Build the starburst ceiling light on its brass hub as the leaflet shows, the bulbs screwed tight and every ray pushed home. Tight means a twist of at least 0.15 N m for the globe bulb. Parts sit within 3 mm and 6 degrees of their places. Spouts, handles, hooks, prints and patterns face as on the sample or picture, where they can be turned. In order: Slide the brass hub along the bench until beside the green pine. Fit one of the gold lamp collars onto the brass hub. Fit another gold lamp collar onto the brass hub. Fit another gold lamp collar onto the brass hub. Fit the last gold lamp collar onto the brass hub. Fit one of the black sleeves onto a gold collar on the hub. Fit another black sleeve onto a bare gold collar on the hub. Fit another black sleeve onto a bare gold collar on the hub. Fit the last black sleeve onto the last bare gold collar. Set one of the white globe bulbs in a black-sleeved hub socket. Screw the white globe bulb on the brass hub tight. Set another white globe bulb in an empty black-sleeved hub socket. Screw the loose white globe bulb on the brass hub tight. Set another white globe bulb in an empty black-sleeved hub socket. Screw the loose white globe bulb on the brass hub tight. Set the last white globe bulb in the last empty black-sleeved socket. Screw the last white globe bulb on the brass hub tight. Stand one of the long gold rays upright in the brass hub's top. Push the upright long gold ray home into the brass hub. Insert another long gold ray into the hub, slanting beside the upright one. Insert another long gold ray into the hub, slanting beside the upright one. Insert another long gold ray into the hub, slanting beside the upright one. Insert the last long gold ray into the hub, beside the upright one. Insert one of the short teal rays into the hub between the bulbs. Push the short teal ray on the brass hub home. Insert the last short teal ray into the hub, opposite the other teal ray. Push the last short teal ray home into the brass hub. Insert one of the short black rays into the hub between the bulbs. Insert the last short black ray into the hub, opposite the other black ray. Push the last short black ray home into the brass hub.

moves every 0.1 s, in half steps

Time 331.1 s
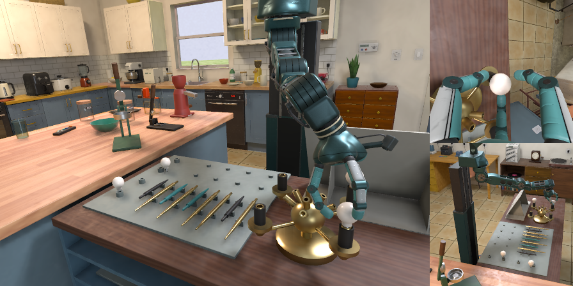C519 R563575369502586450415475454053t500465653i531518653m470517652e556517455

hold
R502498499501500502500
R500500500
R500500500500500500500
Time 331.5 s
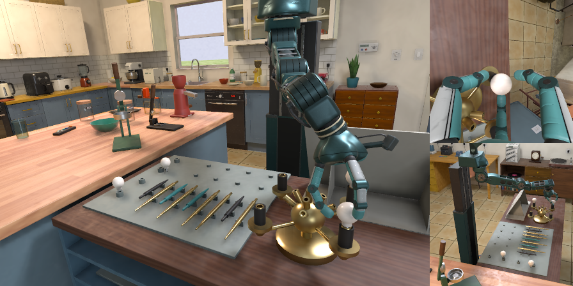C519 R563575369502587450415475454053t500465653i531518653m470517652e556517455

hold
hold
Rt500506499i494497499m504498500
hold
Rt500505500m504498500
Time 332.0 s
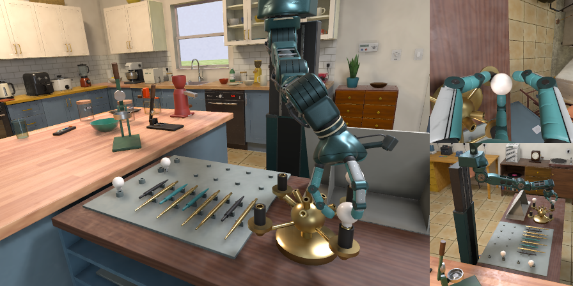C519 R563575370502587450415475454045t500470652i527515652m473516652e556518456

Rt500504500i496498500m504498500
Rt500504500i496498500m504498500
Rt500505500i496498500m504498500
Rt500501500i499499500m501499500
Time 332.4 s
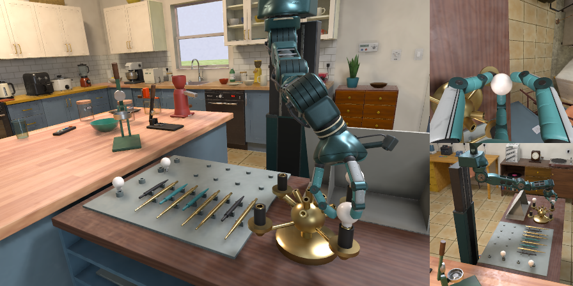C519 R563575370502587450415475454038t500473653i524514653m476514653e556518455

R499500498500504500500t500505498i494496497m506496497
R499500498500524500500t500509496i488493495m512493495
R502500499500546500500t500511496i486492494m514492494
R504500499500560500500
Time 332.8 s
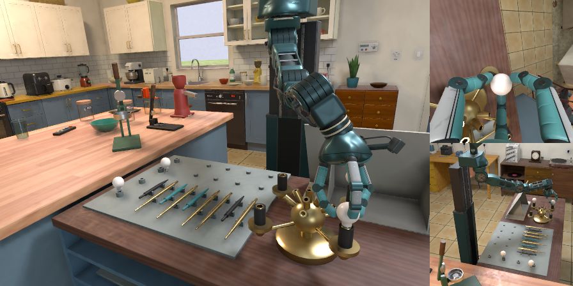C519 R563575369491587451407475474036t500474652i523513652m477513652e558525458

R504500499500572500500
R506500498498584501500t500511496
R505500496498592501500
R503500497500592500500
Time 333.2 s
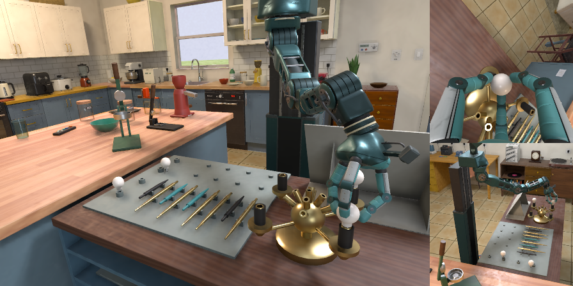C519 R563575369464587465409475532036t500474652i523513652m477513652e566532460

R503500497500578500500
R501500497500560500500
R501500497500552500500
R499500498500544500500
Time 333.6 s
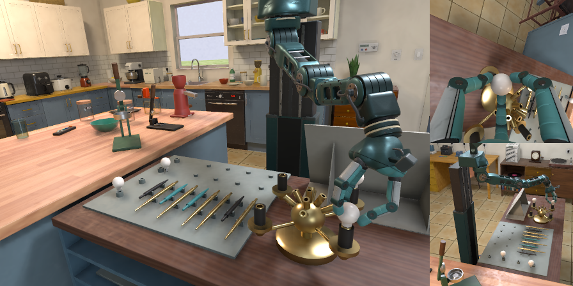C519 R563575369453587485432475568036t500474652i523513652m477513652e573522456

R499500498498526501500
hold
R498498501500502500500
hold
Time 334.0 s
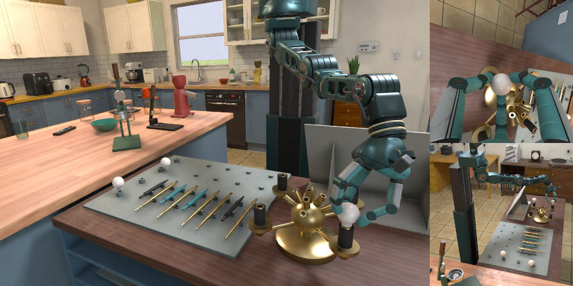C519 R563575369451587488437475574036t500474652i523513652m477513652e574516455

hold
Rt500507497i491495496m509494496
Rt500502499i497498499m503498499
Rt500499500i501500500m499500500
Rt500499500i501501500m499501500
Rt500498500i502501500m499501500
R498500501500496500500t500498500i502501500m498501500
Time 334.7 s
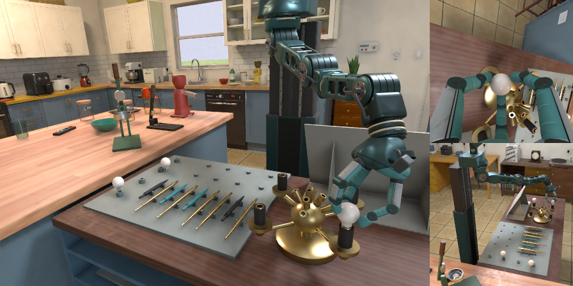C519 R563575369451587488437475574040t500471653i524514652m475514652e574515454

R499500503500478500500t500494500i505503500m495503500
R499502504500458500500i505503500m495503500
R500502506500448500500
R497500505500438500500
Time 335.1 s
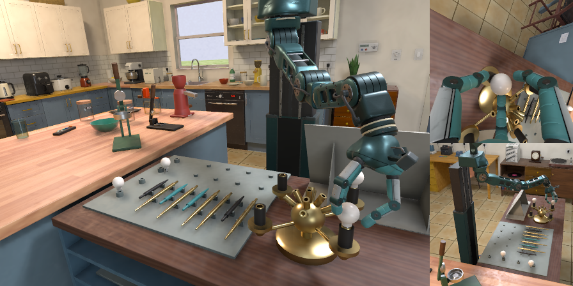C519 R563575369456586476421475556052t500465653i529517652m470517653e571528458

R496500506500424500500
R493502504500412500500
R492500502500408500500
R494500502502412499500
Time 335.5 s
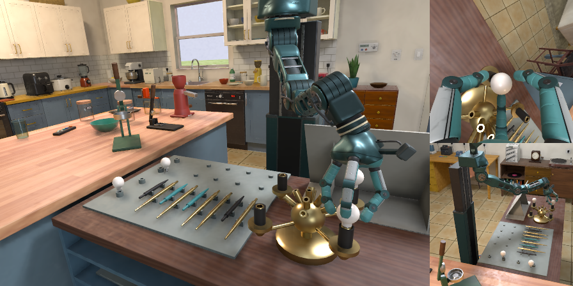C519 R563575370477586455403474501053t500465653i530517652m470518653e563532461

R496500499502424499500
R496500499502434499500
R498498501499452498500
R500498500499476498500
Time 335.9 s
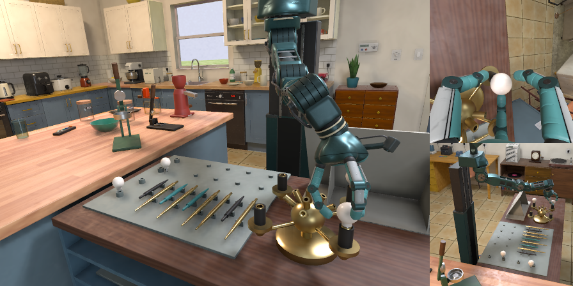C519 R563575369501586450414475456053t500465653i530517652m470518653e556520456

R500500500
hold
hold
Rt500505500i496498500m504497500
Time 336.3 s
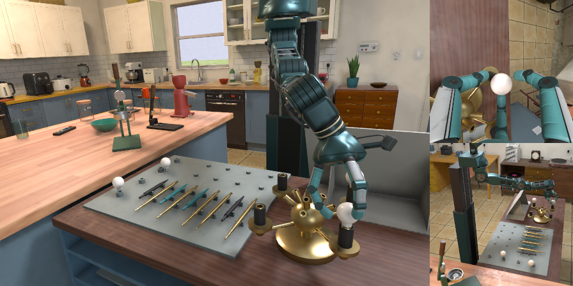C519 R563575369502586450415475453053t500465653i530517652m470517653e556517455

hold
Rt500505500i496498500m504497500
Rt500505500i496498500m505497500
Rt500505500i496498500
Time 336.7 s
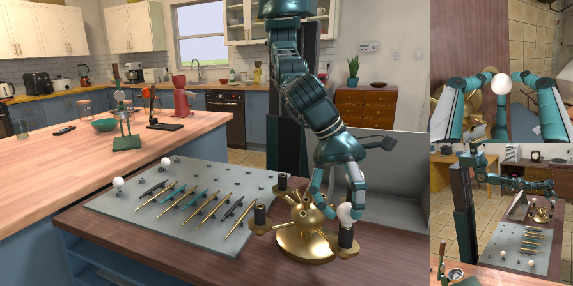C519 R563575369502587450415475454040t500472653i525514652m476514653e556517455

Rt500502500i496498500m505497500
Ri499500500m501499500
R500500500500506500500t500506498i494497498m506496497
R502500499501526502500t500510496i489494495m511493495
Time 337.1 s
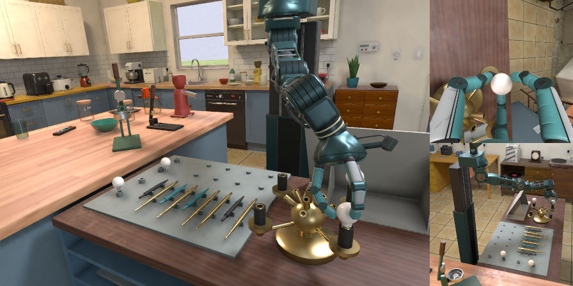C519 R563575370502587450414475455038t500473653i524514653m477513653e556519456

R504500499501548502500t500513495i486492493m514492493
R504500501500562500500i487492494
R504498501498574501500t500511496m513492494
R504498499498586501500
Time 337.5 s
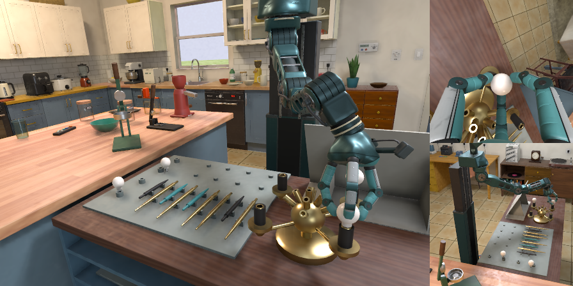C519 R563575369477587456403475502036t500474652i523513652m478513652e562531460

R504498499500592500500
R504498499500592500500
R503498497498578501500
R502498499498564501500
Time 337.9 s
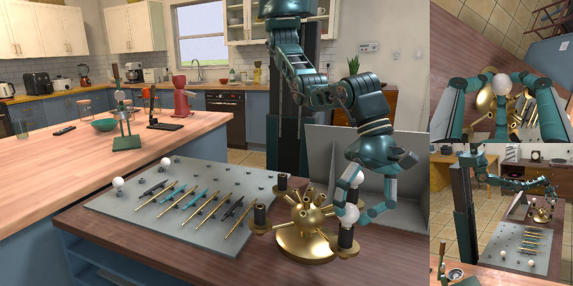C519 R563575369457587475419475552036t500474652i523513652m478513652e571529459

R500498500500558500500
R500498500500540500500
R499498503500518500500
R499498503
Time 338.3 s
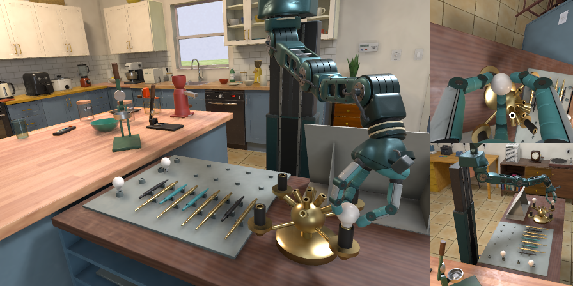C519 R563575369452587488437475574036t500474652i523513652m478513652e574518455

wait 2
Rt500510496i489493495m511493495
Rt500505498i495497498m505497498
Rt500499500i501500500m499500500
Rt500499500
Rt500499500i501501500m499501500
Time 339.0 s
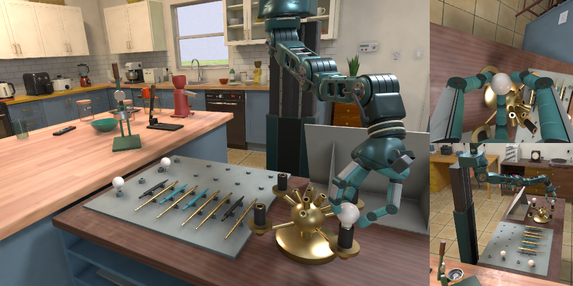C519 R563575369452587488437475574039t500471653i524514652m476514652e574518455

R499500503500496500500t500499500i502501500m498501500
R499500503500474500500t500497500i503502500m497502500
R499500504500450500500t500494499i505503500m494503500
R497502505500436500500
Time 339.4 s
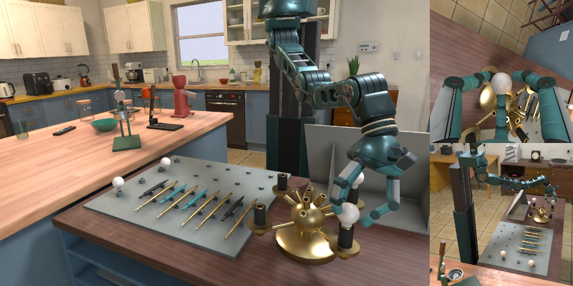C519 R563575369454587479425475561047t500468653i527516652m473515652e572526458

R496500506500424500500t500497500
R495500504502412499500
R494500502502408499500
R494500502500410500500
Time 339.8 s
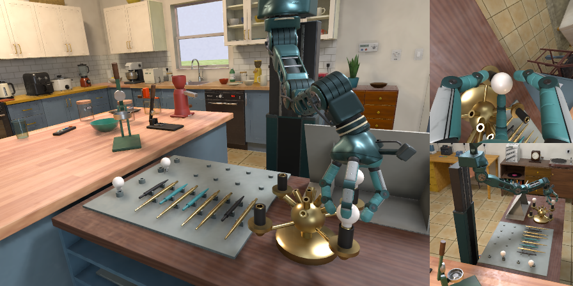C519 R563575370478587455403475499053t500465652i530517652m470517652e564532461

R494500500500420500500
R494500500500430500500
R496498499502442499500
R498498501502466499500
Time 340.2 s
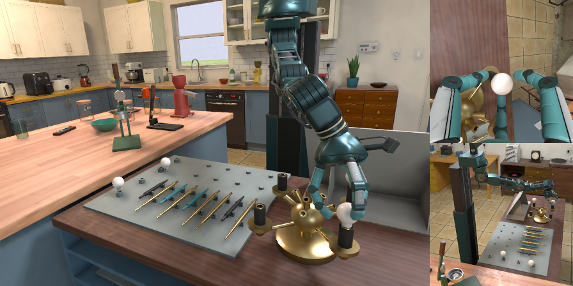C519 R563575370501587450414475455053t500465652i530517652m470517652e557521456

hold
hold
Rt500501500m501500500
Rt500505500i496498500m504498500
hold
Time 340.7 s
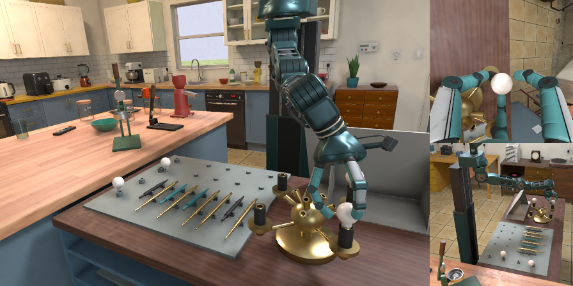C519 R563575370502587451415475454050t500467652i529517652m471517652e556517455

Rt500505500m504498500
Rt500505500i496498500m504498500
Rt500505500m504498500
Rt500505500i496498500m504498500
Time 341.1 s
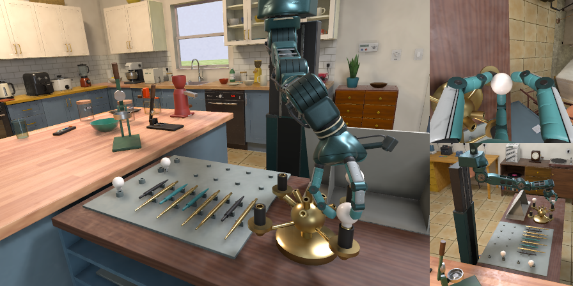C519 R563575370501587451415475454040t500473653i525514652m476514652e556517455

R500500500500506500500t500499500i501500500m504498500
R502502499500528500500t500503499i497498499m503498499
R504502501500552500500t500508497i491495497m508495497
R506500500498566501500t500512495i487492494m512493494
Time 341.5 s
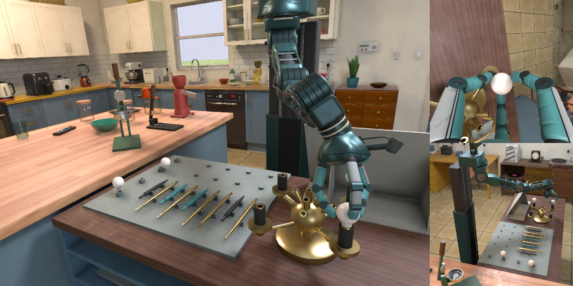C519 R563575370492587451408475471037t500473653i524514652m478513652e558526458

R506500498501578502500t500512495i486492494m513493494
R506500498500590500500
R506500498498594501500
R505500496498588501500
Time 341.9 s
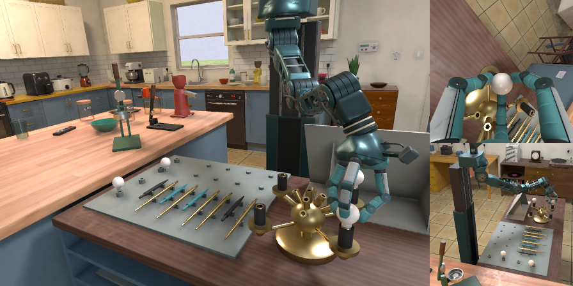C519 R563575370465587465408475530036t500474652i524514652m478512652e567532460

R503500497500572500500
R502498499500556500500
R501500497500550500500
R502500499500540500500
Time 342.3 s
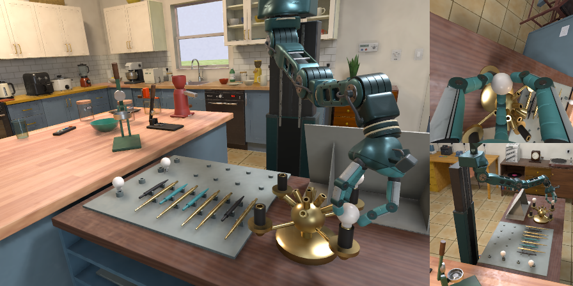C519 R564576369453587484431474567036t500474652i524514652m478513652e573521456

R501498502500522500500
hold
hold
Rt500509497i490493496m509494496
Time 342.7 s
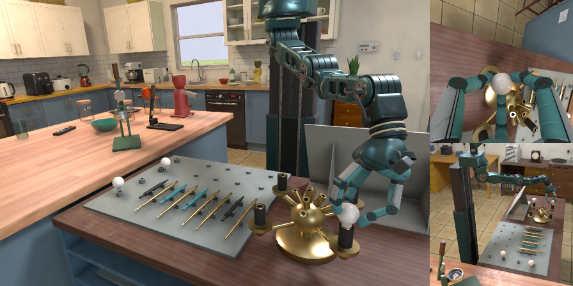C519 R564576369452587489438475574036t500474652i524514652m478512652e575516455

Rt500503499i496497499m504498499
Rt500499500i501500500m499500500
hold
Rt500499500i501501500m498501500
R498500501500496500500t500498500i502501500m498501500
R499500503500476500500t500495500i504503500m495503500
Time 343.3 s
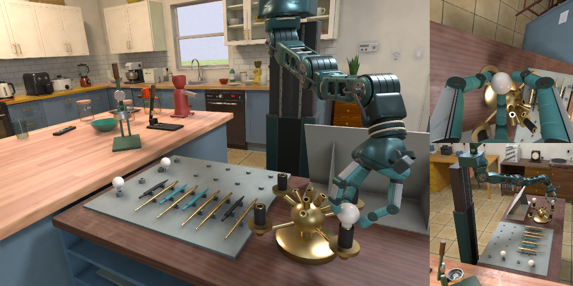C519 R564575369452587488435475572042t500470653i526515652m476514652e574517455

R499500503500456500500t500494500i505503500m494503500
R499502504500444500500t500496500i503502500m495503500
R497500503500434500500
R495500504500420500500
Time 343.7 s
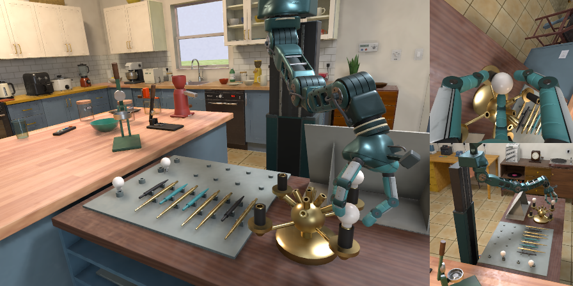C519 R564576370462587468411474537053t500465653i530517652m470517652e570530460

R492500502500410500500
R492500502500406500500
R494500502500414500500
R496498499500424500500
